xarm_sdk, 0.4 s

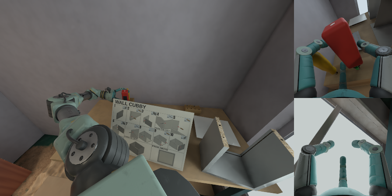R 399 -300 730, 50 -43 -75, 61 79 -5, 50, tips 0 -33 147, 29 17 147, -28 16 147. L 266 656 957, 82 -54 -17, -54 -84 8, 78, tips 0 47 146, 40 -23 146, -40 -24 146. Base. Head 57 36. Camera 70 76 1386, 44 68 -59, 84 -55 0
right.set_servo_cartesian([399.2, -300.1, 730.0, -175.9, 41.4, 145.4])
right.set_gripper_position(299)
right.move_thumb(0.0, -32.8, 146.6)
right.move_index(29.0, 16.6, 146.6)
right.move_middle(-28.5, 16.3, 146.7)
left.set_servo_cartesian([266.3, 655.8, 956.6, 155.1, -79.5, -8.0])
left.set_gripper_position(464)
left.move_thumb(0.0, 46.9, 146.4)
left.move_index(40.4, -23.3, 146.4)
left.move_middle(-40.5, -23.5, 146.4)
base.move(0.0, 0.0, 0.0)
head.move(56.9, 35.9)

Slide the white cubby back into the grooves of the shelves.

right.set_servo_cartesian([399.3, -300.1, 729.9, -175.9, 41.4, 145.4])
right.move_thumb(0.0, -32.8, 147.2)
right.move_index(29.6, 16.7, 146.8)
right.move_middle(-28.9, 16.9, 147.0)
left.set_servo_cartesian([227.0, 681.8, 963.8, 181.9, -77.6, -34.3])
left.set_gripper_position(465)
left.move_thumb(0.0, 46.6, 146.4)
left.move_index(40.2, -23.0, 146.4)
left.move_middle(-41.2, -23.6, 146.7)
head.move(56.8, 35.9)
